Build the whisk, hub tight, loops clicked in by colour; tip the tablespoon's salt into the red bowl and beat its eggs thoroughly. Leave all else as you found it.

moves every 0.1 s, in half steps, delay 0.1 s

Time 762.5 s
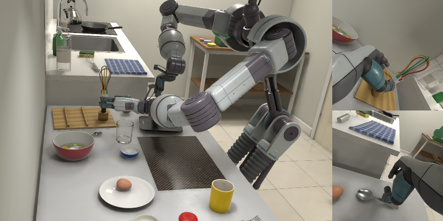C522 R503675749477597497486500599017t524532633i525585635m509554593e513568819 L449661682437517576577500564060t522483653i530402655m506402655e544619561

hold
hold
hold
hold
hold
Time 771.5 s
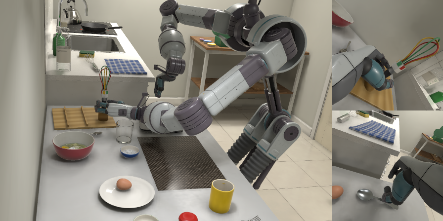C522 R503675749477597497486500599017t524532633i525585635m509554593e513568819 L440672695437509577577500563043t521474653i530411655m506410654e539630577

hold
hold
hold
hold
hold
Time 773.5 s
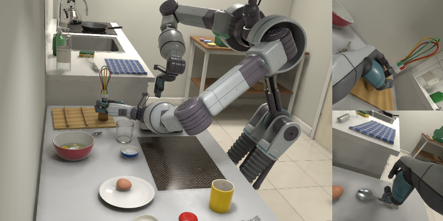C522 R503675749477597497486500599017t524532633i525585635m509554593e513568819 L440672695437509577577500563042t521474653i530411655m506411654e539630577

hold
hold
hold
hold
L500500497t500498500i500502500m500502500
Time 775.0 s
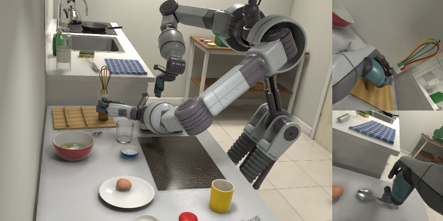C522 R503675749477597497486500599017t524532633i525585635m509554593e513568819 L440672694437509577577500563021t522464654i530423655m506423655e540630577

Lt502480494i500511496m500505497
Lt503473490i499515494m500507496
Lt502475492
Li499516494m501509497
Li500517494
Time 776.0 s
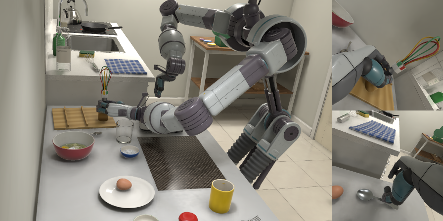C522 R503675749477597497486500599017t524532633i525585635m509554593e513568819 L440672694437509577577500563017t522461653i530424654m506423654e540630577

hold
hold
hold
hold
hold
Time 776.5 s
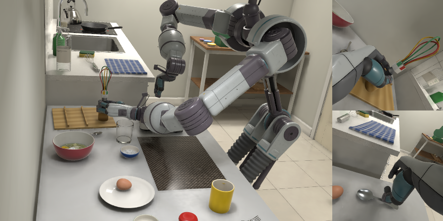C522 R503675749477597497486500599017t524532633i525585635m509554593e513568819 L440672694437509577577500563017t522461653i530424654m506423654e540630577

hold
hold
hold
hold
hold
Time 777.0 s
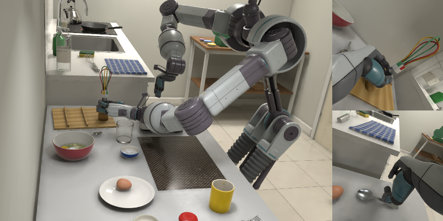C522 R503675749477597497486500599017t524532633i525585635m509554593e513568819 L440672694437509577577500563017t522461653i530424654m506423654e540630577

hold
hold
hold
hold
hold
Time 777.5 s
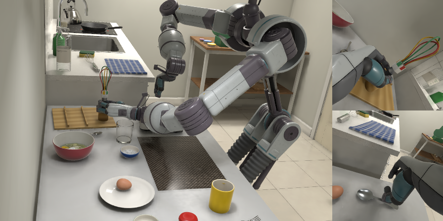C522 R503675749477597497486500599017t524532633i525585635m509554593e513568819 L440672694437509577577500563017t522461653i530424654m506423654e540630577

hold
hold
hold
hold
hold
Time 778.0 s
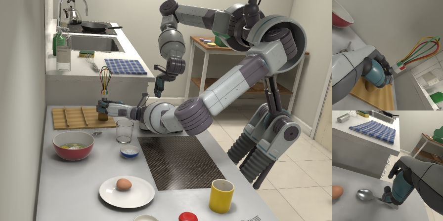C522 R503675749477597497486500599017t524532633i525585635m509554593e513568819 L440672694437509577577500563017t522461653i530424654m506423654e540630577

hold
hold
hold
hold
hold
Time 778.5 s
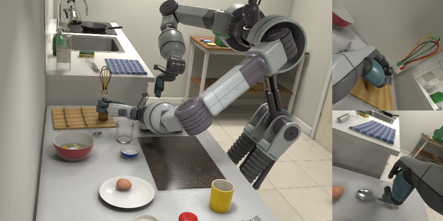C522 R503675749477597497486500599017t524532633i525585635m509554593e513568819 L440672694437509577577500563017t522461653i530424654m506423654e540630577

hold
hold
hold
hold
hold
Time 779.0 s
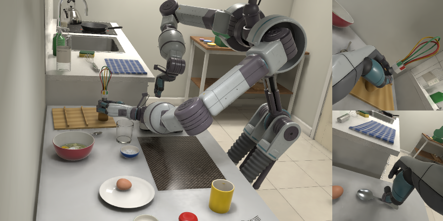C522 R503675749477597497486500599017t524532633i525585635m509554593e513568819 L440672694437509577577500563017t522461653i530424654m506423654e540630577

hold
hold
hold
hold
hold
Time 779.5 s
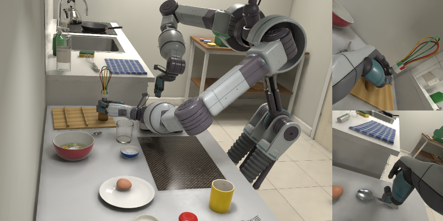C522 R503675749477597497486500599017t524532633i525585635m509554593e513568819 L440672694437509577577500563017t522461653i530424654m506423654e540630577

hold
hold
hold
hold
hold
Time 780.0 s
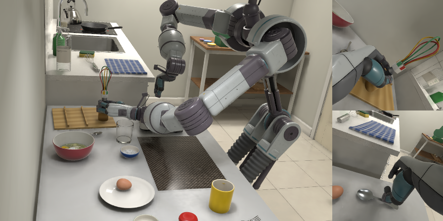C522 R503675749477597497486500599017t524532633i525585635m509554593e513568819 L440672694437509577577500563017t522461653i530424654m506423654e540630577

hold
hold
hold
hold
hold
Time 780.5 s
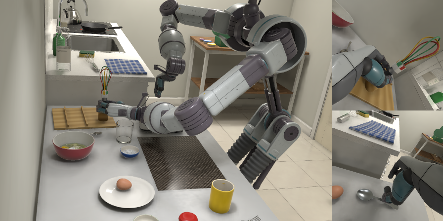C522 R503675749477597497486500599017t524532633i525585635m509554593e513568819 L440672694437509577577500563017t522461653i530424654m506423654e540630577

hold
hold
hold
hold
hold
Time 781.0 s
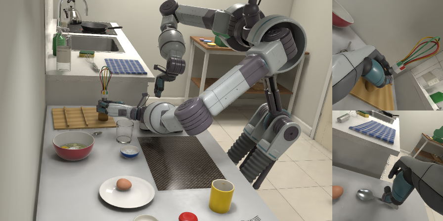C522 R503675749477597497486500599017t524532633i525585635m509554593e513568819 L440672694437509577577500563017t522461653i530424654m506423654e540630577

hold
hold
hold
hold
hold
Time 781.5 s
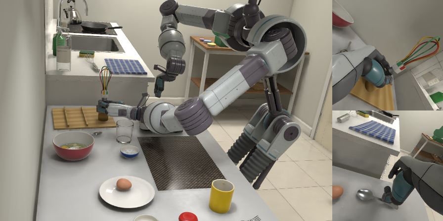C522 R503675749477597497486500599017t524532633i525585635m509554593e513568819 L440672694437509577577500563017t522461653i530424654m506423654e540630577

hold
hold
hold
hold
Lt503476493m500510496
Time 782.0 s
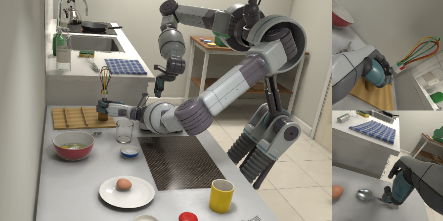C522 R503675749477597497486500599017t524532633i525585635m509554593e513568819 L440672694437509577577500563017t522461653i530424654m506423654e540630577

hold
hold
hold
hold
hold
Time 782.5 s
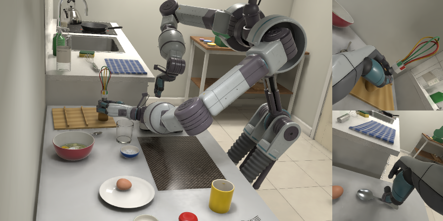C522 R503675749477597497486500599017t524532633i525585635m509554593e513568819 L440672694437509577577500563017t522462653i530424654m506424654e540630577

hold
hold
hold
hold
hold
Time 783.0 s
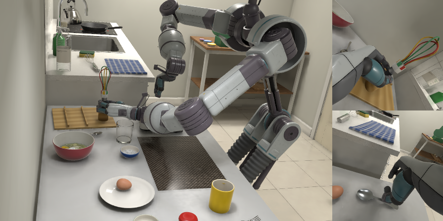C522 R503675749477597497486500599017t524532633i525585635m509554593e513568819 L440672694437509577577500563017t522462653i530424654m506424654e540630577

hold
hold
hold
hold
hold
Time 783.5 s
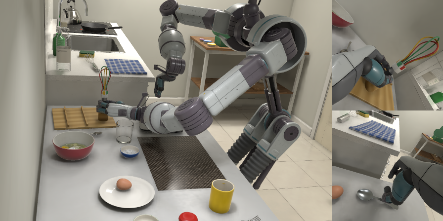C522 R503675749477597497486500599017t524532633i525585635m509554593e513568819 L440672694437509577577500563017t522462653i530424654m506424654e540630577

hold
hold
hold
hold
hold
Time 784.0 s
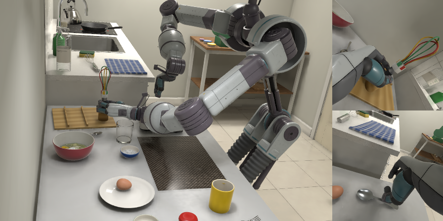C522 R503675749477597497486500599017t524532633i525585635m509554593e513568819 L440672694437509577577500563017t522462653i530424654m506424654e540630577

hold
hold
hold
hold
hold
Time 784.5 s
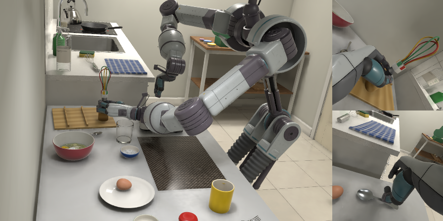C522 R503675749477597497486500599017t524532633i525585635m509554593e513568819 L440672694437509577577500563017t522462653i530424654m506424654e540630577

hold
hold
hold
hold
Lt501476492
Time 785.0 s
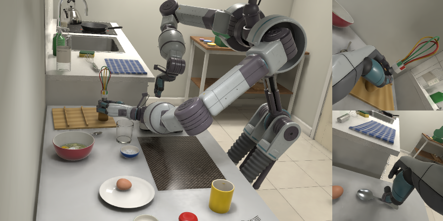C522 R503675749477597497486500599017t524532633i525585635m509554593e513568819 L440672694437509577577500563017t522462653i530424654m506424654e540630577

hold
hold
hold
hold
hold
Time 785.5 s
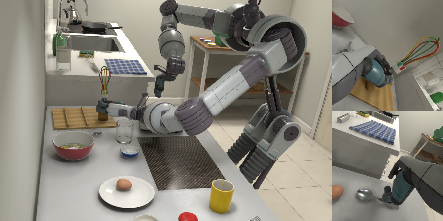C522 R503675749477597497486500599017t524532633i525585635m509554593e513568819 L440672694437509577577500563017t522462653i530424654m506424654e540630577

hold
hold
hold
hold
hold
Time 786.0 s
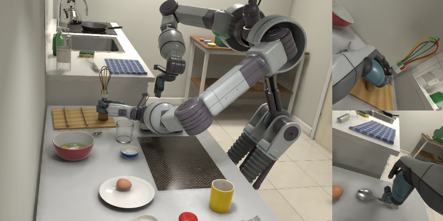C522 R503675749477597497486500599017t524532633i525585635m509554593e513568819 L440672694437509577577500563017t522462653i530424654m506424654e540630577

hold
hold
hold
hold
hold
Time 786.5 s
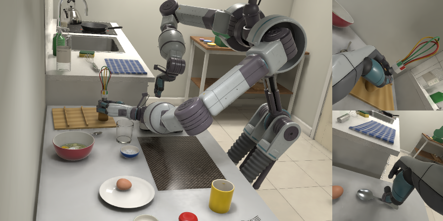C522 R503675749477597497486500599017t524532633i525585635m509554593e513568819 L440672694437509577577500563017t522462653i530424654m506424654e540630577

hold
hold
hold
hold
hold
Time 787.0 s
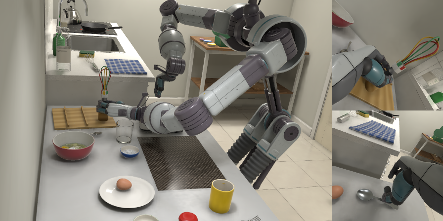C522 R503675749477597497486500599017t524532633i525585635m509554593e513568819 L440672694437509577577500563017t522462653i530424654m506424654e540630577

hold
hold
hold
hold
hold
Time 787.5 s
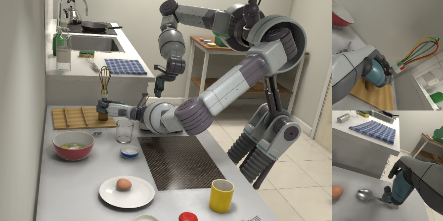C522 R503675749477597497486500599017t524532633i525585635m509554593e513568819 L440672694437509577577500563017t522462653i530424654m506424654e540630577

hold
hold
hold
hold
hold
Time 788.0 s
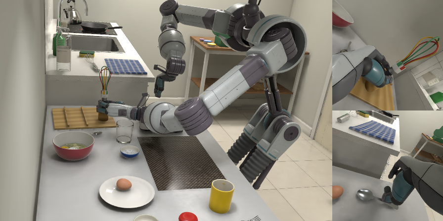C522 R503675749477597497486500599017t524532633i525585635m509554593e513568819 L440672694437509577577500563017t522462653i530424654m506424654e540630577

hold
hold
hold
hold
hold
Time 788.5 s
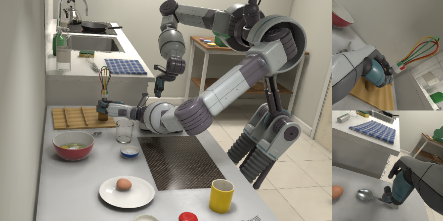C522 R503675749477597497486500599017t524532633i525585635m509554593e513568819 L440672694437509577577500563017t522462653i530424654m506424654e540630577

hold
hold
hold
hold
hold
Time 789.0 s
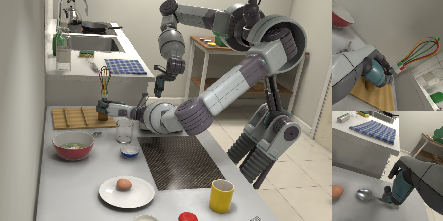C522 R503675749477597497486500599017t524532633i525585635m509554593e513568819 L440672694437509577577500563017t522462653i530424654m506424654e540630577

hold
hold
hold
hold
hold
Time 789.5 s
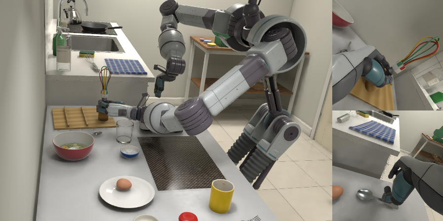C522 R503675749477597497486500599017t524532633i525585635m509554593e513568819 L440672694437509577577500563017t522462653i530424654m506424654e540630577

hold
hold
hold
hold
hold
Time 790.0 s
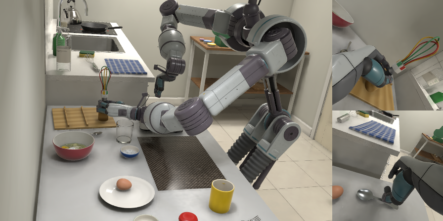C522 R503675749477597497486500599017t524532633i525585635m509554593e513568819 L440672694437509577577500563017t522462653i530424654m506424654e540630577

hold
hold
hold
hold
hold
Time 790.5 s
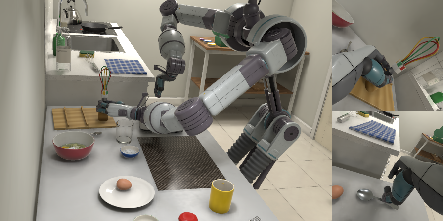C522 R503675749477597497486500599017t524532633i525585635m509554593e513568819 L440672694437509577577500563017t522462653i530424654m506424654e540630577

hold
hold
hold
hold
hold
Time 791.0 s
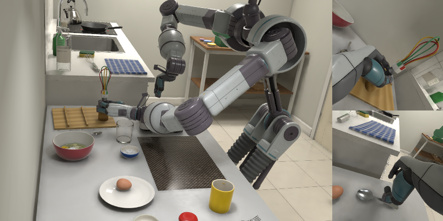C522 R503675749477597497486500599017t524532633i525585635m509554593e513568819 L440672694437509577577500563017t522462653i530424654m506424654e540630577

hold
hold
hold
hold
hold
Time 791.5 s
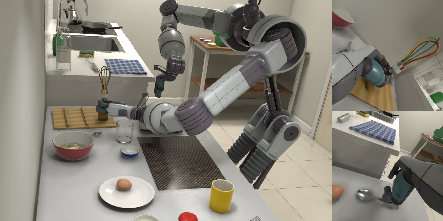C522 R503675749477597497486500599017t524532633i525585635m509554593e513568819 L440672694437509577577500563017t522462653i530424654m506424654e540630577

hold
hold
Lt501476492i500516495
hold
hold
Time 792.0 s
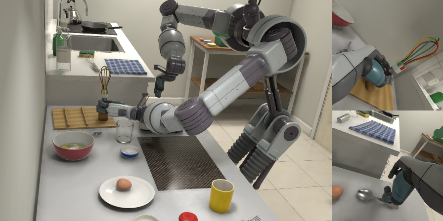C522 R503675749477597497486500599017t524532633i525585635m509554593e513568819 L440672694437509577577500563017t522462653i530424654m506424654e540630577

hold
hold
hold
hold
hold
